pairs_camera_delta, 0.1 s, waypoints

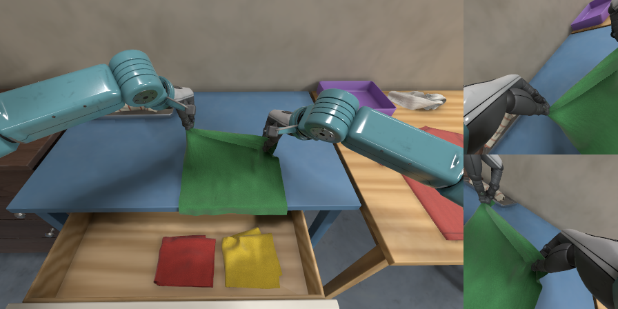R 89 -25 563, -26 62 74, -8 -78 62, 0, tips 16 40 126, 22 52 126, 4 47 126. L -116 -79 570, 2 62 78, -20 77 -61, 0, tips 15 -44 125, 22 -51 126, 3 -53 126. Base. Head 0 47. Camera 1271, 0 -68 -73

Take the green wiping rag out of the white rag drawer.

R: position x=+0 y=-9 z=+49 rotation rx=-1.1 ry=+0.1 rz=-0.2 thumb thumb_x=+1 thumb_y=+24 thumb_z=-8 index index_x=-2 index_y=-15 index_z=-6 middle middle_x=+1 middle_y=-6 middle_z=-3 | L: position x=+0 y=-2 z=+57 rotation rx=-1.3 ry=-0.3 rz=+0.1 thumb thumb_x=+1 thumb_y=-20 thumb_z=-7 index index_x=-1 index_y=+11 index_z=-5 middle middle_x=+2 middle_y=+8 middle_z=-3 | base forward=+0 left=+0 turn_left=+0.0 | head pan=+0.0 tilt=+0.3
